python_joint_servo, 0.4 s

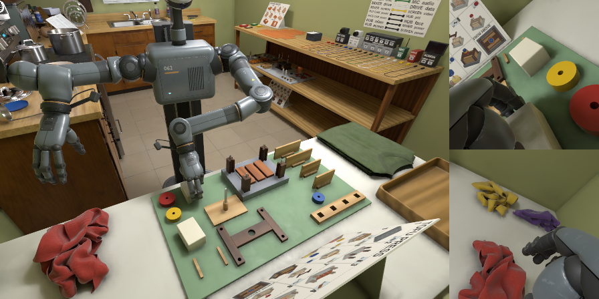R joints 27 90 -8 98 -107 78 -144, 560 -401 254, 0 0 -100, 94 -34 0, 96, tips 17 -13 122, 29 106 123, 6 107 125, -18 107 121. L joints 69 25 -82 100 34 -88 103, 548 -82 42, 0 0 -100, -99 -17 0, 75, tips 16 0 125, 28 -91 125, 6 -91 125, -13 -41 58. Torso joints 619. Camera 1155 -154 672, -76 25 -60, 31 95 0
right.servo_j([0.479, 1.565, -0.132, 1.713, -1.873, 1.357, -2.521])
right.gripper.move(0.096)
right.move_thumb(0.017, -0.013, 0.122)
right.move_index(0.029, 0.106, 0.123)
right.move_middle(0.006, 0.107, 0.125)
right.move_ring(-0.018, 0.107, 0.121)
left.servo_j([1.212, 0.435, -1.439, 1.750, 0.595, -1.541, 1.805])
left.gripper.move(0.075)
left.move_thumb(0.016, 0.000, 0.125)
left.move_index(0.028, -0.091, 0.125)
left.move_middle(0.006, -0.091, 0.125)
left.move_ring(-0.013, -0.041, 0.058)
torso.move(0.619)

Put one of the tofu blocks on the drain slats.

right.servo_j([0.477, 1.566, -0.130, 1.714, -1.872, 1.357, -2.521])
left.servo_j([1.231, 0.448, -1.421, 1.776, 0.620, -1.562, 1.800])
left.gripper.move(0.058)
left.move_thumb(0.017, -0.006, 0.126)
left.move_index(0.028, -0.086, 0.125)
left.move_middle(0.006, -0.088, 0.124)
left.move_ring(-0.013, -0.042, 0.056)
